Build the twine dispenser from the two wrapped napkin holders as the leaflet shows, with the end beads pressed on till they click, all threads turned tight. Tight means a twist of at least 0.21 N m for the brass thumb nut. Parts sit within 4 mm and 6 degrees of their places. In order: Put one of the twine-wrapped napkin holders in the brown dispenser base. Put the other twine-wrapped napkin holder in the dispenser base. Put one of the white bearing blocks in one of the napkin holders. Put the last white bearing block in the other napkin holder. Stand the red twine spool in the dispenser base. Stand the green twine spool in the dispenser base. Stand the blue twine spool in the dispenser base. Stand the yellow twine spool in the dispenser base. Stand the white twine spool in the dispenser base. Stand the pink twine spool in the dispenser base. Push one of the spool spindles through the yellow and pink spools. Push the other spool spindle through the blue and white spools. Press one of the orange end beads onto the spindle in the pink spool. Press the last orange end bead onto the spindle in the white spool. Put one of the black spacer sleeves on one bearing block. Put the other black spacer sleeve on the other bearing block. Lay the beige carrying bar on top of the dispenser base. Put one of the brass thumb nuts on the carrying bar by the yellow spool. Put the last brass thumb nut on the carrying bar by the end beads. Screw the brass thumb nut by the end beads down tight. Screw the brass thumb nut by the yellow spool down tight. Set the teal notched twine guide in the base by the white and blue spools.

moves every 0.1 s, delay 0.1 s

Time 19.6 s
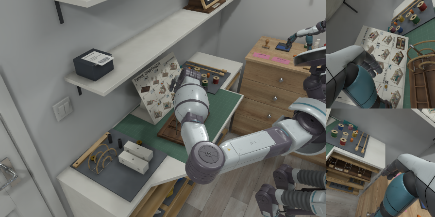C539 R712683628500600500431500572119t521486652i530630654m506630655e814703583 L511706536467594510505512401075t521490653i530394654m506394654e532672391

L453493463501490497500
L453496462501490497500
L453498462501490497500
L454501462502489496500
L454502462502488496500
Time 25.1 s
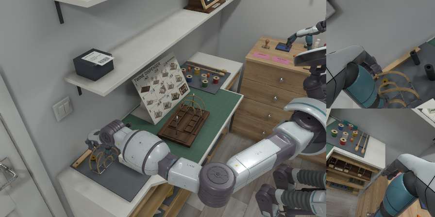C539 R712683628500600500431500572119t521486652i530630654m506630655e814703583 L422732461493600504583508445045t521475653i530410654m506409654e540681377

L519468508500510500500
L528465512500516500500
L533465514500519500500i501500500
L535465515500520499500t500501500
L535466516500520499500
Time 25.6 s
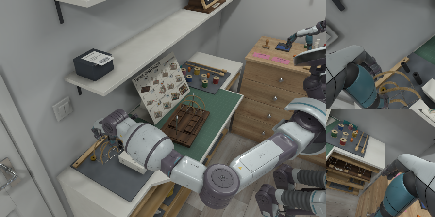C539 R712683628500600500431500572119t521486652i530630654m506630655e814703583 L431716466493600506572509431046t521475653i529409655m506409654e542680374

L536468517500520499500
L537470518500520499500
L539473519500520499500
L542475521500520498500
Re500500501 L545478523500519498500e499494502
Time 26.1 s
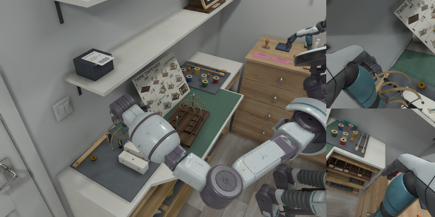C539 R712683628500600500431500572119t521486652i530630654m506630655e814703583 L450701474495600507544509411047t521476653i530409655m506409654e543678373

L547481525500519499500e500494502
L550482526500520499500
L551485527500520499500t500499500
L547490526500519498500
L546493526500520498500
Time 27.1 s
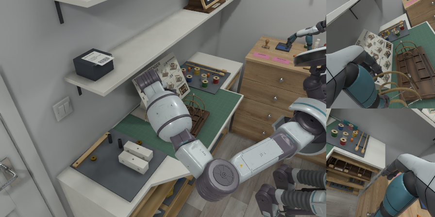C539 R712683628500600500431500572119t521486652i530630654m506630655e814703583 L496689498501600508479508402047t521476653i530409655m506409654e539675378

L545502524500520499500
L536503519500516498500
L519501511
hold
hold
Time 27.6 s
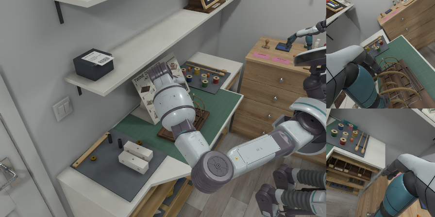C539 R712684628500600500431500572119t521486652i530630654m506630655e814703583 L515690508504600507453508412047t521476653i530409655m506409654e536673384

hold
hold
hold
hold
L500501500
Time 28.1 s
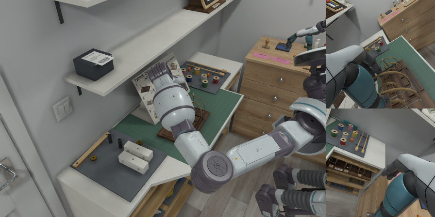C539 R712684628500600500431500572119t521486652i530630654m506630655e814703583 L515690508505600507454509412047t521476653i530409655m506409654e536673384

hold
hold
hold
L501506498504499498500
L502514496507498496500
L502529496506499497500
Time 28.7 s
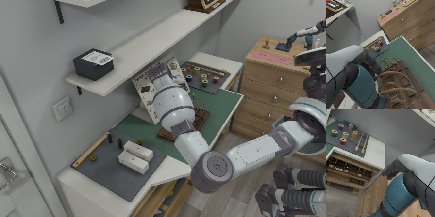C539 R712684628500600500431500572119t521486652i530630654m506630655e814703583 L515691508506599509454510412047t521476653i530409655m506409654e537673383

L501539498503500499500
L501546500
L500546501
L500545500
L500542500
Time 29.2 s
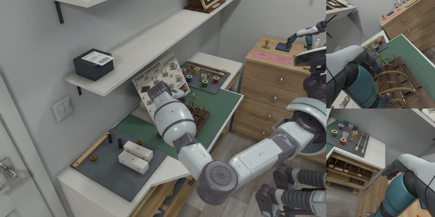C539 R712684628500600500431500572119t521486652i530630654m506630655e814703583 L516710507508599514455516412047t521476653i530409655m506409654e540679377

L500534499
L500524500
L500512500
L500504500
hold
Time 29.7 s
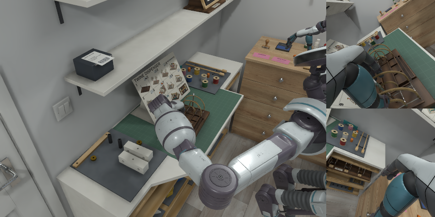C539 R712683628500600500431500572119t521486652i530630654m506630655e814703583 L516725507509599514455517412047t521476653i530409655m506409654e541681375

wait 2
L500501500
L500503500
L500505500
L500506500
L500507500
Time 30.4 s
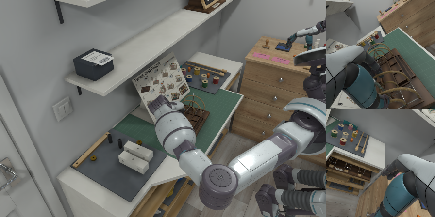C539 R712683628500600500431500572119t521486652i530630654m506630655e814703583 L516726507508599514455517412047t521476653i530409655m506409654e541681375

L500506500
hold
L500501500
Lm500499500
hold
hold
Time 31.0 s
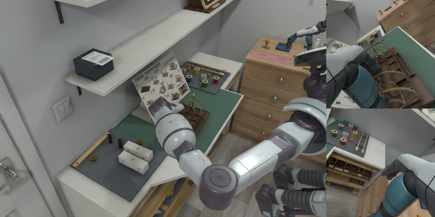C539 R712683628500600500431500572119t521486652i530630654m506630655e814703583 L516729507508599514455517412047t521476653i530409655m506408654e541681375

hold
Lt500499500m500501500
L500500499
Li499501500
Lm500501500
Li500501500
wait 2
L500497500
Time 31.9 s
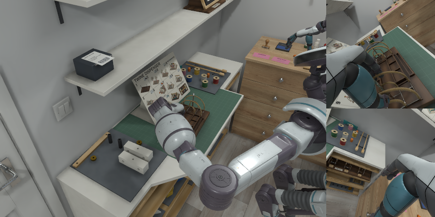C539 R712683628500600500431500572119t521486652i530630654m506630655e814703583 L516729506508599514455517412045t521475653i530409655m506409654e541681375

L501493500
L501491499
L501492499
L500495500
hold
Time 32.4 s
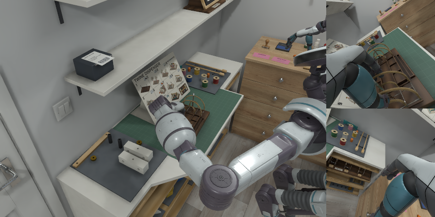C539 R712683628500600500431500572119t521486652i530630654m506630655e814703583 L516726506508599514455517412045t521475653i530409655m506409654e541681375

hold
hold
hold
L500501500
L500503500500499500500
L500506500
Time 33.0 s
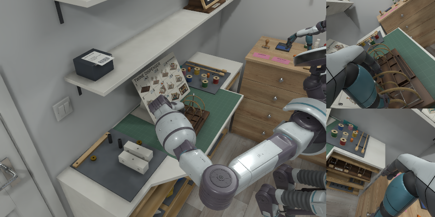C539 R712683628500600500431500572119t521486652i530630654m506630655e814703583 L516726506508599514455517412045t521475653i530409655m506409654e541681375

L500506500
L500506500
L500506500
hold
hold
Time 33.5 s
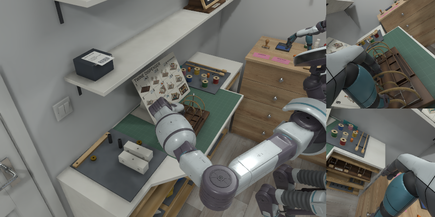C539 R712683628500600500431500572119t521486652i530630654m506630655e814703583 L516729506508599514456517412045t521475653i530409655m506410654e541682375

hold
L500497500
L501494500501501500500
L501491499
L501492499
L500494500500501500500
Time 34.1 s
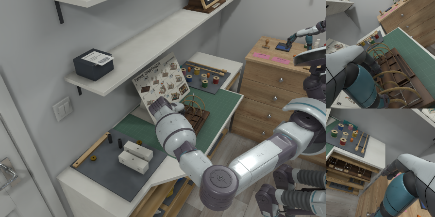C539 R712684628500600500431500572119t521486652i530630654m506630655e814703583 L516727506508598515455517412045t521475653i530409655m506410654e542681374

hold
hold
hold
L500500499
hold
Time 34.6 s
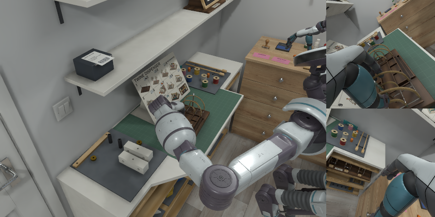C539 R712683628500600500431500572119t521486652i530630654m506630655e814703583 L516726506508598515454517413045t521475653i530409655m506410654e541681375

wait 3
L500501500
L499503501501499500500
L499505501
L499506501
L500507500
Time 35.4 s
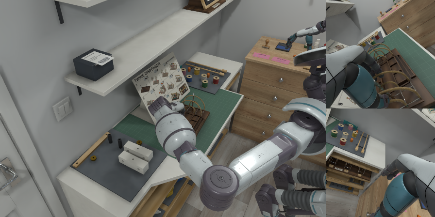C539 R712683628500600500431500572119t521486652i530630654m506630655e814703583 L516727507508598516455518412045t521475653i530409655m506410654e542682374

L500507500
hold
Lt500501500
hold
hold
L501499500501500499500
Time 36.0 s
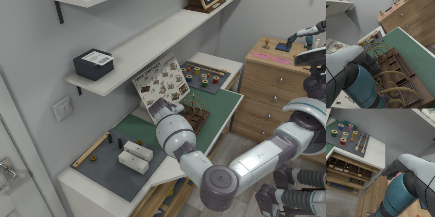C539 R712684628500600500431500572119t521486652i530630654m506630655e814703583 L516729507508598516455518412045t521475653i530409655m506410654e542682374

L501495500
L502493500501500500500
L502491500
hold
hold
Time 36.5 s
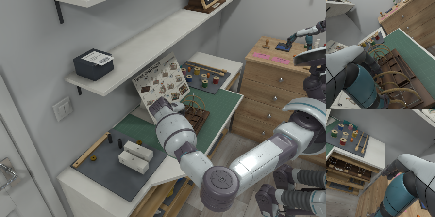C539 R712683628500600500431500572119t521486652i530630654m506630655e814703583 L517726506508598517455519413046t521476653i530409655m506410654e542682374

hold
hold
hold
L500499501
hold
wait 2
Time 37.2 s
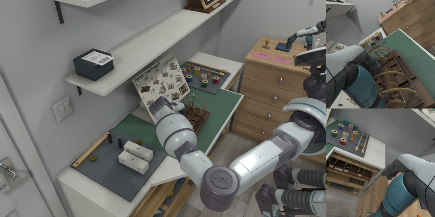C539 R712683628500600500431500572119t521486652i530630654m506630655e814703583 L517726507509598517455519413046t521476653i530409655m506410654e542682374

L500501500500499500500
L501503501
L501505501501499500500
L500506501
L499506500
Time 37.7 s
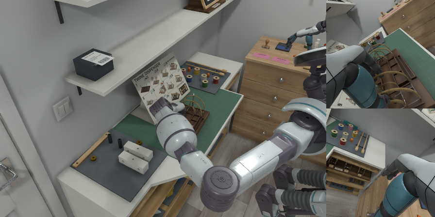C539 R712684628500600500431500572119t521486652i530630654m506630655e814703583 L517728507508598518456520412046t521476653i530409655m506410654e542682374

L500506499
hold
hold
hold
L500499501500501500500
L500497501500503500500
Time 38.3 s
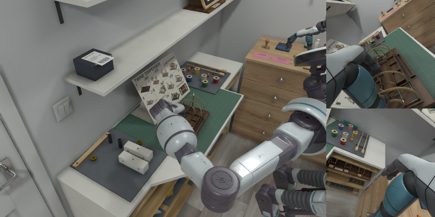C539 R712683628500600500431500572119t521486652i530630654m506630655e814703583 L517729507508598518456520412046t521476653i530409655m506410654e542682373

L501495501500504499500i500499500m500499500
L501495500499504499500i499500500
L501496500
Li500501500
Lm500501500
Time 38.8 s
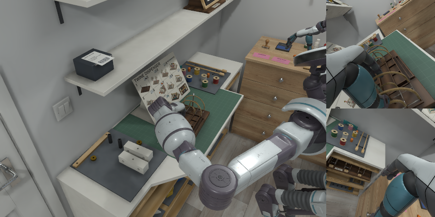C539 R712684628500600500431500572119t521486652i530630654m506630655e814703583 L517727507510598517452519414047t521476653i529409655m506409654e541682375

Lt500499500
hold
L499500501
L498500501501500500500
L496500502502500499500
